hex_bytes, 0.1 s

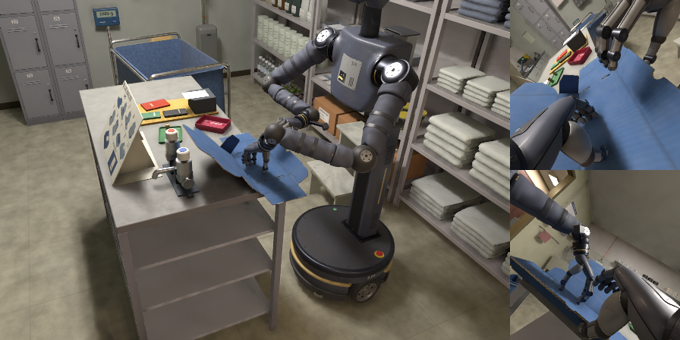R 113 832 1480, -56 62 -55, -44 -79 -43, 69, tips 16 2 124, 21 86 125, 4 85 125, -13 86 121, -28 88 109. L 33 881 1374, -1 100 0, 57 1 -82, 56, tips 15 -13 124, 21 -83 125, 4 -85 125, -13 -86 122, -28 -88 109. Base. Camera 1748, 1 55 84, 100 -2 0

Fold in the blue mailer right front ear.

7D38908418008008006A98008008008008008008008008008008008008008008008008008008008008005F8800800800800800800800800800800800800800800800800800800
